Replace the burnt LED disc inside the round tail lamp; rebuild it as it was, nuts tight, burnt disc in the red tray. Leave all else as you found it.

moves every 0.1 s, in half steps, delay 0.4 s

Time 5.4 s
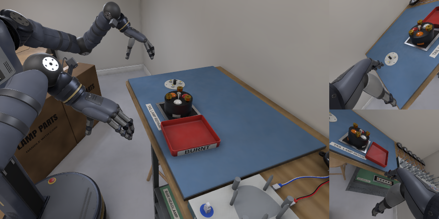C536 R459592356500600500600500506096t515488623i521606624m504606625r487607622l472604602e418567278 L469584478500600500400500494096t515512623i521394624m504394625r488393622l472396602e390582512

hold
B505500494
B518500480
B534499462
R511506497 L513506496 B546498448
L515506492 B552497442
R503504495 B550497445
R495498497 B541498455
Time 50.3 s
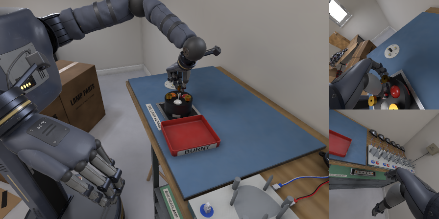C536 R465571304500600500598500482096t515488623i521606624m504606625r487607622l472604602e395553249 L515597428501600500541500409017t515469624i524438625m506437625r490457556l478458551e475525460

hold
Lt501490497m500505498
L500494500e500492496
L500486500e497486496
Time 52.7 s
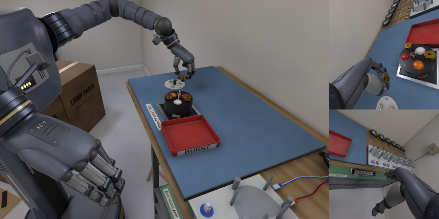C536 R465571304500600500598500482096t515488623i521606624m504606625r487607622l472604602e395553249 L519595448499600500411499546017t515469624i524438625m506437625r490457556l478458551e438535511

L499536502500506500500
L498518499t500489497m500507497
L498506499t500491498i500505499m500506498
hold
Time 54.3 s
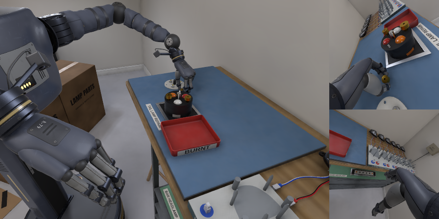C536 R465571304500600500598500482096t515488623i521606624m504606625r487607622l472604602e395553249 L520614452500600500439500579021t515472624i524436626m506435626r490457556l478458551e442541510

L500478500
L498454499500504500500r500500502l500500503
L495424493500516500500r500500502l500500502
L490408484500536500500r500500502
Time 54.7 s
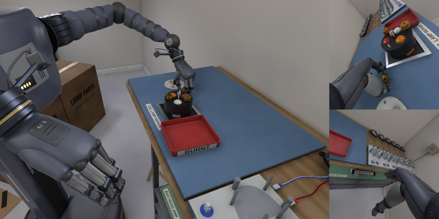C536 R465571304500600500598500482096t515488623i521606624m504606625r487607622l472604602e395553249 L520614452500600500438500579030t515476624i524431626m506431626r490460560l478459554e442541510

L487414468502566501500r500500502
L483432455502592501500r500500502l501501501
L479456449500606500500e569484446
L478476448499610502500e575486433
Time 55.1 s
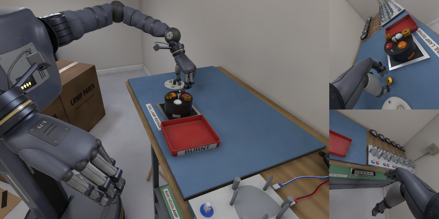C536 R465571304500600500598500482096t515488623i521606624m504606625r487607622l472604602e395553249 L520604451500600500442500582030t515476624i524431626m506430626r490460563l478460558e441540510

L478488448500610500500e578492423
L476496447500610500500e575498417
L477502450502610501500e569496410
L478502448502608501500e561496408
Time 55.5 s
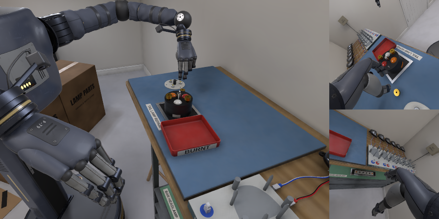C536 R465571304500600500598500482096t515488623i521606624m504606625r487607622l472604602e395553249 L516589443501600501500499600030t515476624i524431626m506430626r490460565l479461560e450537503

L478502448502608501500e553494408
L477500450500608500500e543492414
L477500450500608500500e533478416
L476502451500604500500e522456419
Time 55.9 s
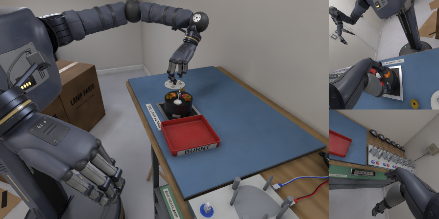C536 R465571304500600500598500482096t515488623i521606624m504606625r487607622l472604602e395553249 L511588432501600500573499568030t515476624i524431626m506430626r490460566l479461560e466535486

L479510458500592500500e515464433
L485514468500572500500e509482453
L493516483500540500500e506500476
L497512496
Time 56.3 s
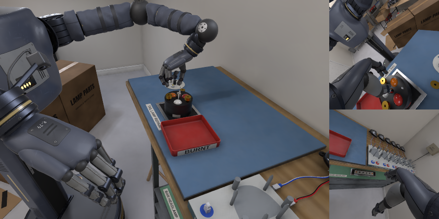C536 R465571304500600500598500482096t515488623i521606624m504606625r487607622l472604602e395553249 L507588421501600500600499495030t515476624i524431626m506430626r490460566l479461560e475533468

L499508502500502500500
hold
hold
hold
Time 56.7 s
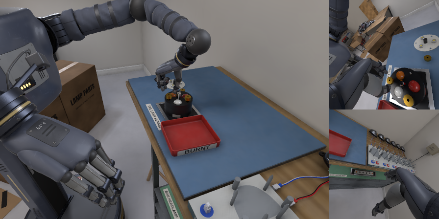C536 R465571304500600500598500482096t515488623i521606624m504606625r487607622l472604602e395553249 L503590414500600500584500445030t515476624i524431626m506430626r490460566l479461560e477528458

hold
L500512500
L500524500
L500524500
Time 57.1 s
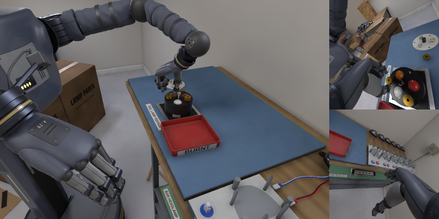C536 R465571304500600500598500482096t515488623i521606624m504606625r487607622l472604602e395553249 L503591414500600500583500444030t515476624i524431626m506430626r490460566l479461560e477529458

L500518500
L500512500
L500508500
hold
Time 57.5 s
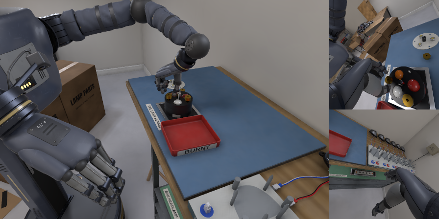C536 R465571304500600500598500482096t515488623i521606624m504606625r487607622l472604602e395553249 L503594414500600500583500444030t515476624i524431626m506430626r490460566l479461560e477530457

hold
hold
Lt500495500i500506500m500506500
L499500502500498500500
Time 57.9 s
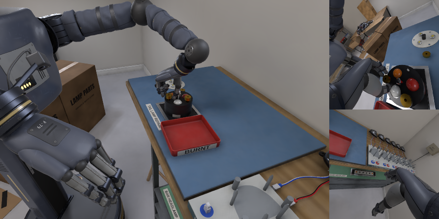C536 R465571304500600500598500482096t515488623i521606624m504606625r487607622l472604602e395553249 L503597414500600500583500444030t515476624i524431626m506430626r490460566l479461560e478532457

Lt500495500i500506500m500506500
Lt500496500i500506500m500506500
Lt500501500i500502500m500506500
Lt501495499i499504499m500503499
Lt502484495i498509497m500507496r500499498l500500498
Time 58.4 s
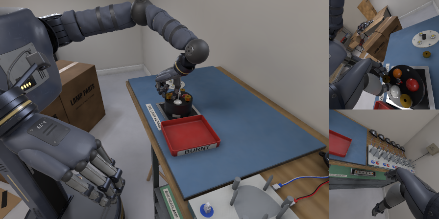C536 R465571304500600500598500482096t515488623i521606624m504606625r487607622l472604602e395553249 L503597414500600500584500445021t515471624i524435626m506436626r490460566l479461560e478532457

L503502499500494500500t503474490i498513495m499511493r500500497
L503500499500486500500t503472489i497515494m499513493r500500497l501500497
L502500501500474500500i497516495r500500497
L499500502500462500500i497516495m500514494r500500497l501499497e498502512
L499498502500450500500t506473490r500500497
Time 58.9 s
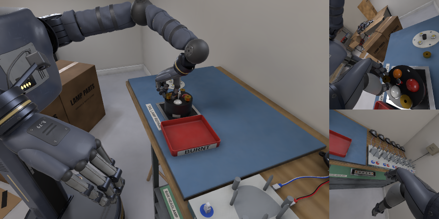C536 R465571304500600500598500482096t515488623i521606624m504606625r487607622l472604602e395553249 L503597414500600500584500446016t515470624i524438626m506439626r490460564l479461559e478532458

L499498502500444500500r500500497l500500498
L499500502499462502500t508473489i498514494r500499497l500500498e494502520
hold
L500498500500498500500t509472489i497513495l500499498
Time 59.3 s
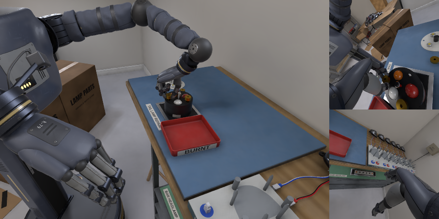C536 R465571304500600500598500482096t515488623i521606624m504606625r487607622l472604602e395553249 L503597414500600500594500466015t511469624i524439626m506439625r490460561l479461556e477533459

Lt510472489r499499498
L500500500498496499500t509474490
L499500502498476499500t509477492i497512496m499512495r500499499l500499499
L499500502500452500500t508478493i498512496m499511495r500498499
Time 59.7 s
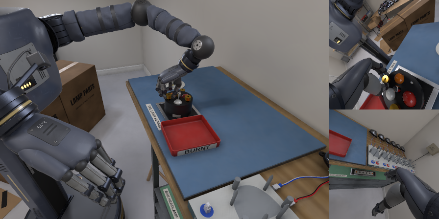C536 R465571304500600500598500482096t515488623i521606624m504606625r487607622l472604602e395553249 L503597414500600500599500487015t511469624i525440625m507439625r490459558l479460553e477533462

L499500502500424500500t507479493i498511496l500499499e483500550
L499500502500400500500t507480493m499510496
L499500502500390500500t506481493i498510496m499509496e460496585
L499500502500388500500t506481494
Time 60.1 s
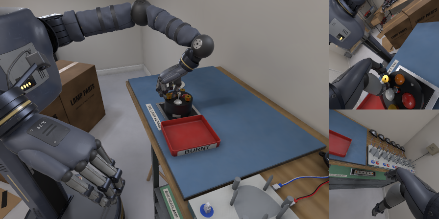C536 R465571304500600500598500482096t515488623i521606624m504606625r487607622l472604602e395553249 L503597414500600500600500499015t514469624i524439626m507439625r490458556l478459552e476533464

L499498502500388500500m499508497e444486586
L499498502498388499500
L497500501498392499500t505482495e439478570
L497500501498398499500m500507497
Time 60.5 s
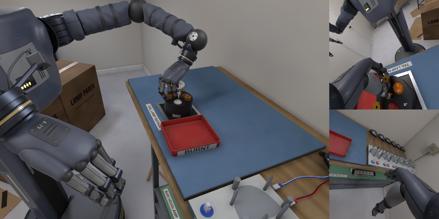C536 R465571304500600500598500482096t515488623i521606624m504606625r487607622l472604602e395553249 L503597414500600501576499565016t515470624i524438625m506439625r490457556l478458551e471533477

L496498500498412499500e460462529
L496500500500428500500
L496500498500438500500
L498500499500442500500
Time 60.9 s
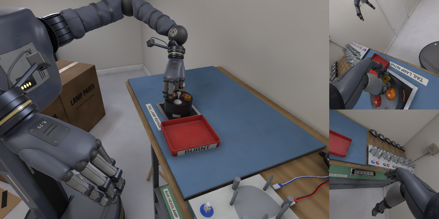C536 R465571304500600500598500482096t515488623i521606624m504606625r487607622l472604602e395553249 L504597414500600501505499600016t516469624i525438625m506440625r490457556l478458551e459530494

L496500500500444500500e491446482
L496500498500446500500e497472489
L496500498500448500500e502504501
L496500498500446500500e508528506
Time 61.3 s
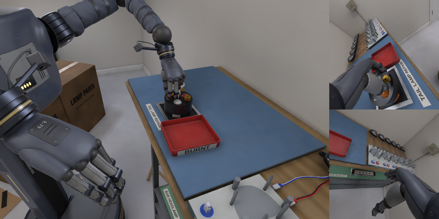C536 R465571304500600500598500482096t515488623i521606624m504606625r487607622l472604602e395553249 L503597414500600501454499589016t516470624i525438625m506440625r490457556l478458551e452521497

L496500498503430499500e521548502
L497500496503414499500e537554485
L499500497501402498500t504483494e550536461
L499500497501394498500
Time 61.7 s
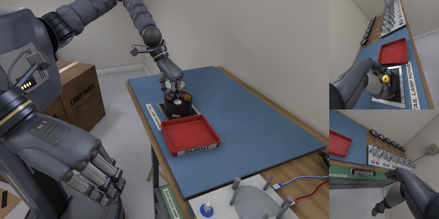C536 R465571304500600500598500482096t515488623i521606624m504606625r487607622l472604602e395553249 L503597414499600500423499564016t515469624i525438625m506439625r490457556l478458551e451516496

L500500496501388498500
L500500496502388501500e561490401
L500500496502388501500e551482398
L501500498503388499500e541488404
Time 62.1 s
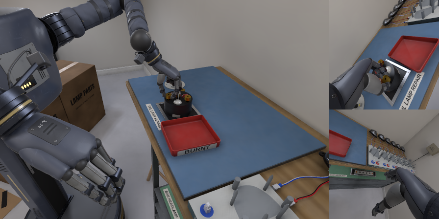C536 R465571304500600500598500482096t515488623i521606624m504606625r487607622l472604602e395553249 L503597414499600500400499505016t515469624i525438625m506439625r490457556l478458551e458525493

L501500498503388499500
L501500498502388501500e524498424
L503500499502404501500e512480434
L503500499502428501500e505478451
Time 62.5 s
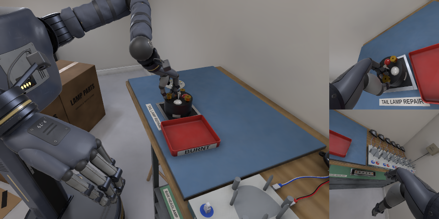C536 R465571304500600500598500482096t515488623i521606624m504606625r487607622l472604602e395553249 L503597414500600499429499430016t515469624i525438625m506440625r490457556l478458551e470523474

L503500499502456501500
L503500499500482500500
L502500501500496500500
hold
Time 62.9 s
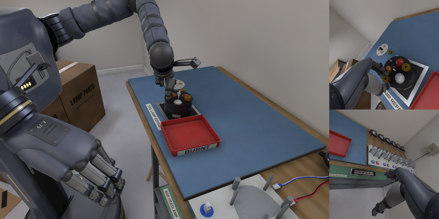C536 R465571304500600500598500482096t515488623i521606624m504606625r487607622l472604602e395553249 L503597414500600500495500400016t515469624i525438625m506440625r490457556l478458551e475521458

Lt503484495i498510497
Lt501492498i499505499m500503499
L500500500500502500500t500501500i500499500m500499500
L500500500500512500500t500502500i500499500m500498500
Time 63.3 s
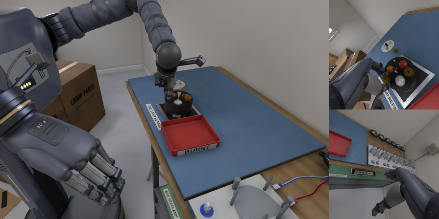C536 R465571304500600500598500482096t515488623i521606624m504606625r487607622l472604602e395553249 L503597414500600500509500400016t515469624i525438625m506440625r490457556l478458551e475520455

L500500500500526500500t500503500i500497500m500497500
L500500500500552500500t500503500i500497500m500496500
L500500500500584500500t500503500i500497500e484478535
L499500502500602500500t500501500
L497500501500606500500m500497500r500501501l500501501e473480560
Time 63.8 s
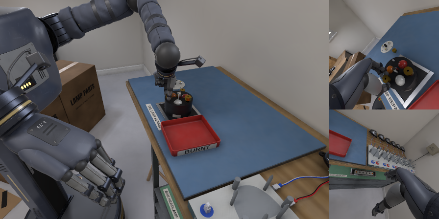C536 R465571304500600500598500482096t515488623i521606624m504606625r487607622l472604602e395553249 L503597414500600500502500400020t515472624i525436626m506438625r490457556l478458551e475520455

L497500501498606499500i499499500r500501502
L500498500498606499500r500502506l501502505
L500500500500608500500r500501504l501501504e456524601
L499500502500608500500r500501507
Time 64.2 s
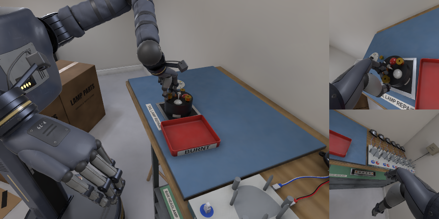C536 R465571304500600500598500482096t515488623i521606624m504606625r487607622l472604602e395553249 L503597414500600500443500418026t515474624i525433626m506434625r490457556l478458551e472517462

L501500503498604499500r500501505l501501503
L504502500498598499500m501496501r500501503
L503502499500590500500r500500501l500500502
L502500501499578502500l500500501e470506532
